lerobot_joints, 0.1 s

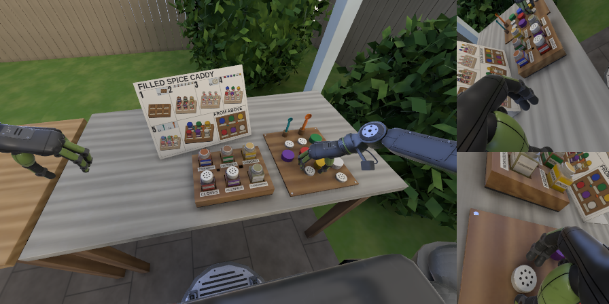R joints 69 81 -93 92 125 -47 -71, 408 -396 25, -1 1 -100, 50 87 1, 47, tips 15 15 125, 24 77 125, 6 77 125, -10 40 66, -21 39 59. L joints 75 76 -64 98 119 -82 -58, 412 332 212, -1 0 -100, -17 99 0, 61, tips 15 -9 125, 24 -85 126, 6 -85 125, -10 -40 66, -21 -39 60. Torso joints 455. Base. Head -11 50. Camera 98 -15 572, 63 -12 -77, -19 -98 0
{"right_j1.pos": 68.5, "right_j2.pos": 81.3, "right_j3.pos": -92.9, "right_j4.pos": 91.8, "right_j5.pos": 125.2, "right_j6.pos": -46.7, "right_j7.pos": -71.1, "right_grip.pos": 49, "right_thumb_x.pos": 14.9, "right_thumb_y.pos": 14.7, "right_thumb_z.pos": 124.5, "right_index_x.pos": 23.6, "right_index_y.pos": 77.5, "right_index_z.pos": 125.1, "right_middle_x.pos": 6.1, "right_middle_y.pos": 76.9, "right_middle_z.pos": 125.4, "right_ring_x.pos": -10.2, "right_ring_y.pos": 39.7, "right_ring_z.pos": 66.2, "right_little_x.pos": -21.3, "right_little_y.pos": 39.2, "right_little_z.pos": 59.4, "left_j1.pos": 74.7, "left_j2.pos": 75.9, "left_j3.pos": -63.9, "left_j4.pos": 98.2, "left_j5.pos": 119.4, "left_j6.pos": -82.1, "left_j7.pos": -57.8, "left_grip.pos": 63, "left_thumb_x.pos": 15.1, "left_thumb_y.pos": -8.8, "left_thumb_z.pos": 124.7, "left_index_x.pos": 24.1, "left_index_y.pos": -84.6, "left_index_z.pos": 125.5, "left_middle_x.pos": 6.2, "left_middle_y.pos": -84.8, "left_middle_z.pos": 125.5, "left_ring_x.pos": -9.6, "left_ring_y.pos": -40.4, "left_ring_z.pos": 66.0, "left_little_x.pos": -21.4, "left_little_y.pos": -38.8, "left_little_z.pos": 59.7, "t1.pos": 455.3, "forward.pos": 0.0, "left.pos": 0.0, "turn_left.pos": 0.0, "pan.pos": -10.9, "tilt.pos": 50.0}

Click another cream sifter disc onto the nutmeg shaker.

{"right_j1.pos": 72.5, "right_j2.pos": 80.6, "right_j3.pos": -99.2, "right_j4.pos": 91.0, "right_j5.pos": 127.2, "right_j6.pos": -44.8, "right_j7.pos": -73.2, "right_grip.pos": 42, "right_thumb_x.pos": 14.9, "right_thumb_y.pos": 18.7, "right_thumb_z.pos": 124.5, "right_index_x.pos": 23.6, "right_index_y.pos": 73.0, "right_index_z.pos": 125.1, "right_middle_x.pos": 6.1, "right_middle_y.pos": 71.9, "right_middle_z.pos": 125.4, "right_ring_x.pos": -10.3, "right_ring_y.pos": 39.8, "right_ring_z.pos": 66.4, "right_little_x.pos": -21.2, "right_little_y.pos": 39.0, "right_little_z.pos": 58.8, "left_j1.pos": 74.7, "left_j2.pos": 75.9, "left_j3.pos": -63.9, "left_j4.pos": 98.2, "left_j5.pos": 119.4, "left_j6.pos": -82.1, "left_j7.pos": -57.8, "left_grip.pos": 64, "left_thumb_x.pos": 15.1, "left_thumb_y.pos": -8.4, "left_thumb_z.pos": 124.7, "left_index_x.pos": 24.2, "left_index_y.pos": -84.7, "left_index_z.pos": 125.5, "left_middle_x.pos": 6.2, "left_middle_y.pos": -85.7, "left_middle_z.pos": 125.4, "left_ring_x.pos": -9.6, "left_ring_y.pos": -40.5, "left_ring_z.pos": 65.5, "left_little_x.pos": -21.2, "left_little_y.pos": -38.8, "left_little_z.pos": 59.7, "t1.pos": 455.3, "forward.pos": 0.0, "left.pos": 0.0, "turn_left.pos": 0.0, "pan.pos": -10.7, "tilt.pos": 50.0}
